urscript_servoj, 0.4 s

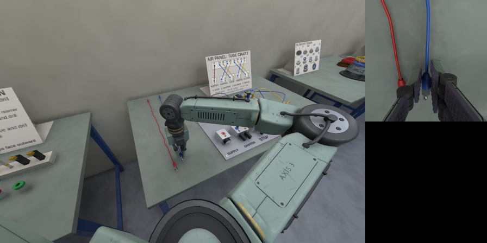R joints 42 106 -84 134 108 -89 -125, 524 127 864, -3 -10 -99, 59 -81 7, 12. Torso joints 620. Base. Camera 235 25 1354, 69 21 -69, 30 -95 0
servoj([0.7418, 1.8578, -1.4702, 2.3328, 1.8802, -1.5470, -2.1806])
rq_move(229)
set_torso([0.620])
set_base([0.000, 0.000, 0.0000])

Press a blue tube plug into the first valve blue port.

servoj([1.0168, 1.9002, -1.1254, 2.3908, 1.9670, -1.6057, -2.2829])
rq_move(255)
set_base([0.000, 0.000, -0.0001])
